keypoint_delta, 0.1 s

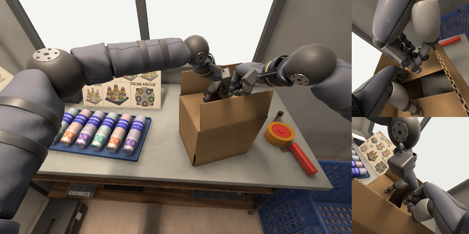R 187 319 413, -6 98 21, -30 -22 93, 0, tips 15 47 118, 27 51 126, 4 48 125, -13 49 121, -28 50 109. L 146 381 466, 0 100 0, -84 0 -54, 91, tips 15 6 125, 21 -100 125, 4 -99 126, -13 -100 121, -27 -99 105. Base. Head 4 46. Camera 1392, 0 72 70, 100 0 0

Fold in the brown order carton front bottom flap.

R500499501502501496499499505t494486503i500501501m500503501r500502500l500503500 L499503501503501502496501497t499497500i500500500m500501500r500500500l500499500 B500500500
